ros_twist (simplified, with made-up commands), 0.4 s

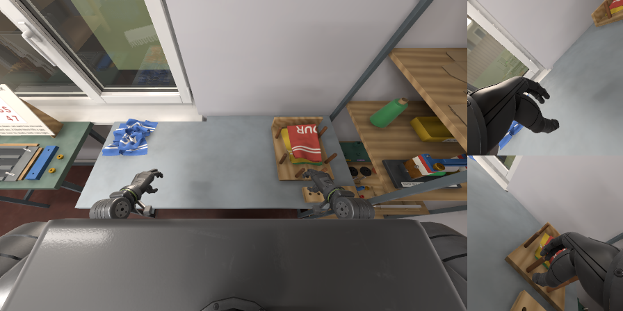R 312 -299 161, 21 4 -98, 97 14 21, 34, tips 13 16 105, 20 63 106, 5 62 105, -8 34 56, -18 33 50. L 310 301 162, 21 -3 -98, -97 13 -21, 41, tips 12 -12 105, 20 -66 106, 5 -66 105, -8 -34 56, -18 -33 50. Base. Head 0 62. Camera 114 -5 761, 47 0 -88, 0 -100 0

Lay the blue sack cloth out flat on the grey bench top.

right_twist: {linear: {x: 0.000, y: 0.000, z: 0.000}, angular: {x: 0.00, y: 0.00, z: 0.00}}
right_gripper: {position: 0.034}
right_thumb: {thumb_x: 0.000, thumb_y: 0.000, thumb_z: 0.000}
right_index: {index_x: 0.000, index_y: 0.000, index_z: 0.000}
right_middle: {middle_x: 0.000, middle_y: 0.000, middle_z: 0.000}
right_ring: {ring_x: 0.000, ring_y: 0.000, ring_z: 0.000}
right_little: {little_x: 0.000, little_y: 0.000, little_z: 0.000}
left_twist: {linear: {x: 0.000, y: 0.000, z: 0.000}, angular: {x: 0.00, y: 0.00, z: 0.00}}
left_gripper: {position: 0.041}
left_thumb: {thumb_x: 0.000, thumb_y: 0.000, thumb_z: 0.000}
left_index: {index_x: 0.000, index_y: 0.000, index_z: 0.000}
left_middle: {middle_x: 0.000, middle_y: 0.000, middle_z: 0.000}
left_ring: {ring_x: 0.000, ring_y: 0.000, ring_z: 0.000}
left_little: {little_x: 0.000, little_y: 0.000, little_z: 0.000}
cmd_vel: {linear: {x: 0.000, y: 0.195}, angular: {z: -0.004}}
head: {pan: 0.00, tilt: 0.00}
